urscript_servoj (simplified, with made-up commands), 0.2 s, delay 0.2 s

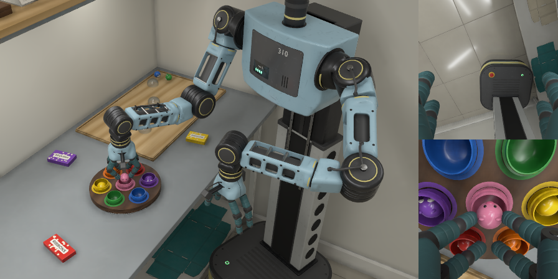R joints 26 -2 -1 80 -10 -110 26, 502 -248 65, -7 -14 -99, 89 -46 0, 23, tips 18 -18 131, 19 21 131, -19 11 128, -19 -10 128. L joints 56 45 -72 114 -114 93 -26, 411 151 135, 0 0 -100, 0 -100 0, 112, tips 19 66 131, 19 -66 131, -19 -66 131, -19 66 131. Torso joints 776. Base. Camera 1042 808 1051, -52 -61 -59, -77 64 2
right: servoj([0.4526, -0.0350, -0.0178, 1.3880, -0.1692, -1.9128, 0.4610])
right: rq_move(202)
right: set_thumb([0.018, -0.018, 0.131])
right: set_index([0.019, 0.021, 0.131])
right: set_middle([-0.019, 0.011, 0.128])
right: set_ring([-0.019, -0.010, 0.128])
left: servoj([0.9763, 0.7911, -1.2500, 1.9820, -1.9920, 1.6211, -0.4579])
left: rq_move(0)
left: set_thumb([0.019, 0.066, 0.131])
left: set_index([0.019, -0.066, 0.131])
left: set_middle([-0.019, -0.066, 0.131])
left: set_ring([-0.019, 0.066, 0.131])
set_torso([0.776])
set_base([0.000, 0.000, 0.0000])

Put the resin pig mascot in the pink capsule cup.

right: servoj([0.5719, -0.0621, -0.1560, 1.1443, -0.3239, -1.9509, 0.5566])
right: rq_move(235)
right: set_thumb([0.018, -0.013, 0.129])
right: set_index([0.019, 0.012, 0.129])
right: set_ring([-0.019, -0.010, 0.129])
left: servoj([0.9762, 0.7916, -1.2499, 1.9836, -1.9919, 1.6213, -0.4569])
set_base([0.000, 0.000, -0.0001])
